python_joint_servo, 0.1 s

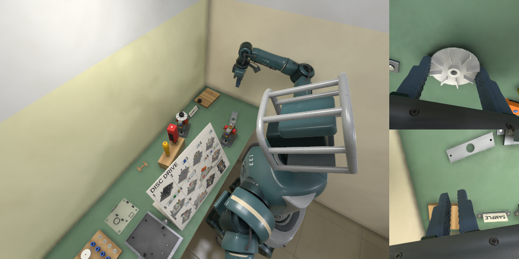R joints 111 68 -95 93 -81 104 9, 449 -400 252, 0 0 -100, -29 96 0, 11. L joints 109 126 -119 103 -103 64 -3, 218 624 18, 26 8 -96, -29 96 0, 60. Torso joints 364. Base. Camera 66 405 958, 40 -44 -80, -75 -66 -1
right.servo_j([1.935, 1.182, -1.662, 1.616, -1.418, 1.808, 0.151])
right.gripper.move(0.011)
left.servo_j([1.901, 2.204, -2.068, 1.791, -1.800, 1.117, -0.048])
left.gripper.move(0.060)
torso.move(0.364)
base.move(0.000, 0.000, 0.000)

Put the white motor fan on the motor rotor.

left.servo_j([1.884, 2.204, -2.024, 1.812, -1.788, 1.148, -0.038])
left.gripper.move(0.056)
